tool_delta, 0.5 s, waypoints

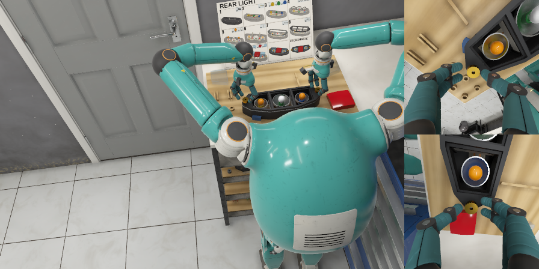R 327 1121 1051, 0 100 0, -25 0 97, 33, tips 0 -25 145, 12 24 147, -12 25 146. L 35 1119 1033, -1 100 -2, 77 0 -64, 33, tips 0 26 145, 12 -24 147, -12 -24 147. Base. Camera 2099, -10 79 61, 99 12 0

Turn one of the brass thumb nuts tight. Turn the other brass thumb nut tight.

R500500501500500380499t500500500i500500499m500500500 L500500501500500379499t500500500i500501500m500500500 B500500500
